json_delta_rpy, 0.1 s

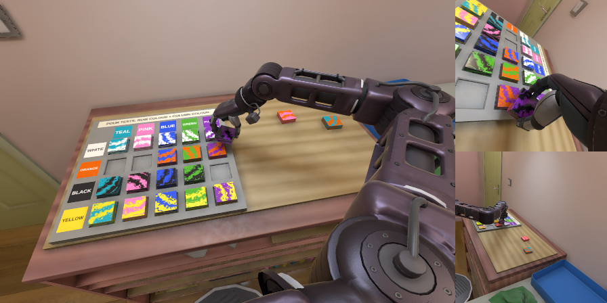R 482 -257 968, 0 0 -100, 80 60 0, 47, tips 12 8 105, 20 67 105, 6 67 105, -9 35 47, -18 35 43. Base. Head -31 50. Camera 117 -43 1377, 56 -33 -76, -52 -86 0

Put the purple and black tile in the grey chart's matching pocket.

{"arm": {"position": {"x": -9.8, "y": 8.1, "z": -1.6}, "rotation": {"roll": 0.0, "pitch": 0.0, "yaw": 4.2}, "grip": 0.39, "middle": {"middle_x": -0.6, "middle_y": -0.9, "middle_z": -0.2}, "ring": {"ring_x": -0.3, "ring_y": 1.3, "ring_z": -1.0}, "little": {"little_x": -0.3, "little_y": 1.0, "little_z": -1.2}}}
